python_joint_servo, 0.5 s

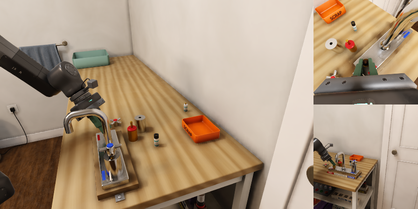R joints 30 31 111 -63 29 -76, 423 -354 891, 11 -56 -82, -98 -19 0, 15. Torso joints 378. Camera 22 -834 1262, 76 49 -44, 52 -85 -5
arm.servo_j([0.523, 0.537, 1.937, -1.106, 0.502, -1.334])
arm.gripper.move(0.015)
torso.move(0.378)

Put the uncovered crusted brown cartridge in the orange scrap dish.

arm.servo_j([0.494, 0.445, 1.835, -0.856, 0.628, -1.605])
arm.gripper.move(0.000)
